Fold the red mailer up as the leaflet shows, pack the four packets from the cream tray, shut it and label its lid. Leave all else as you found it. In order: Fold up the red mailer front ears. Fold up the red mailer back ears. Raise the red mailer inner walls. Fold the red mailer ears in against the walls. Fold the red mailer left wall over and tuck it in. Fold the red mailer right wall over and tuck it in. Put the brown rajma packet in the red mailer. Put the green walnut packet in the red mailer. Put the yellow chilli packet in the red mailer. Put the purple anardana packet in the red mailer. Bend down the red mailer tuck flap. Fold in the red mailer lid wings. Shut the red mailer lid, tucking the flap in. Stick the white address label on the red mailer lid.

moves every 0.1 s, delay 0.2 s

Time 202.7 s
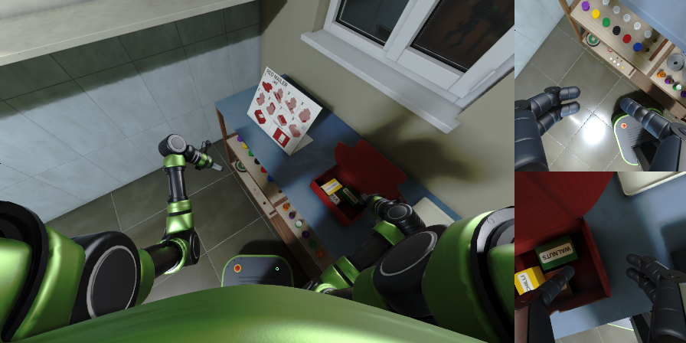C560 R618685303528596510527502404075t500453645i512545646m488545647e541655231 L449683363510593536591506460052t500536633i512466634m488466634e442654268

R568502455500525499500
R576503468500528500500
R581504480500531501500
R584504488500532501500
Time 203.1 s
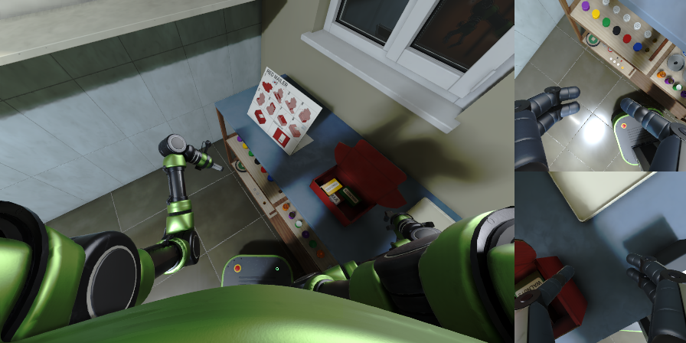C560 R636685285530595504504503400075t500453645i512545646m488545647e540655237 L449683363510593536591506460052t500536633i512466634m488466634e442654269

R585503493500533502500
R586503496500533502500
R586502497500533501500
R586502497500533501500
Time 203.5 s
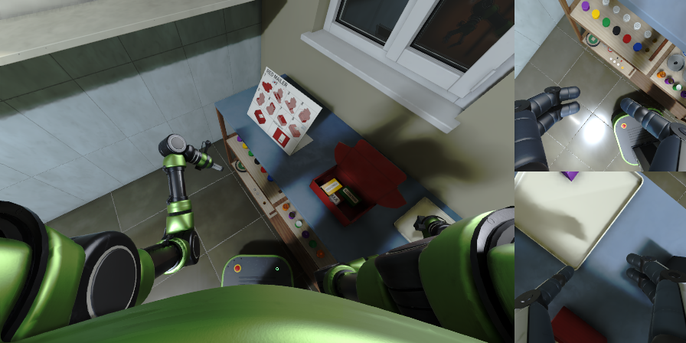C560 R661687281527596494470503405075t500453645i512545646m488545647e558657244 L449682363510593536591506460052t500536633i512466634m488466634e441654268

R586502497500533501500
R586502498500533501500
R585502498500533501500
R583502498500532501500
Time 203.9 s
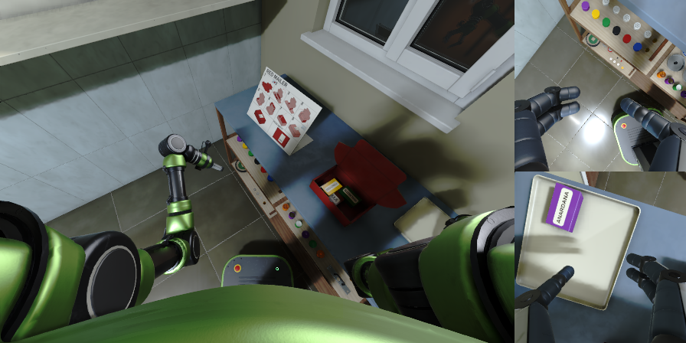C560 R684688279522597486442501418075t500453645i512545646m488545647e581653250 L449682363510593536591506460052t500536633i512466634m488466634e441654268

R572504498500527500500
R557507498500522500500
R536506499500514499500
hold
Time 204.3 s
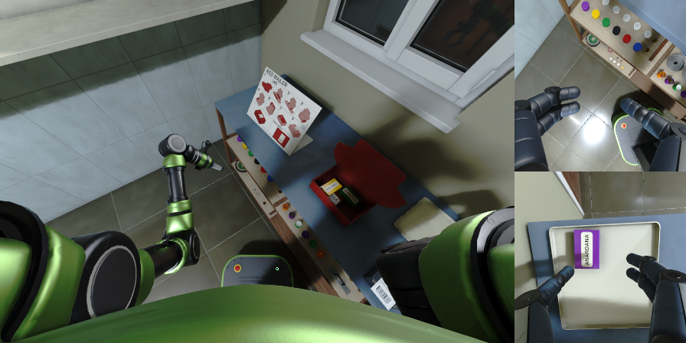C560 R712690278512597479416499446075t500453645i512545646m488545647e605642256 L449682363510593536591506460052t500536633i512466634m488466634e441654268

hold
hold
hold
hold
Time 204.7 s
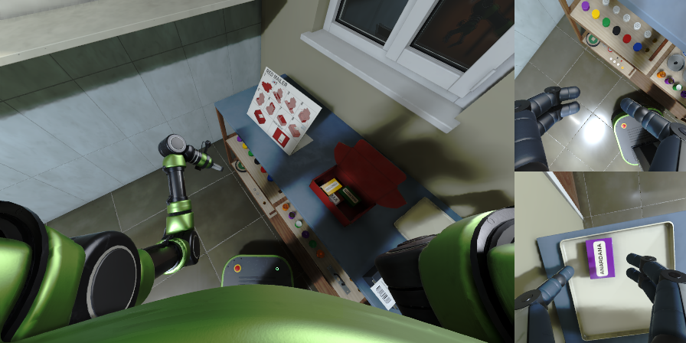C560 R719692277511597478412499453075t500453645i512545646m488545647e613635259 L449682363510593536591506460052t500536633i512466634m488466634e441654268

R501512499501499500500
R501524498501498500500
R501534497
R501536498500498500500
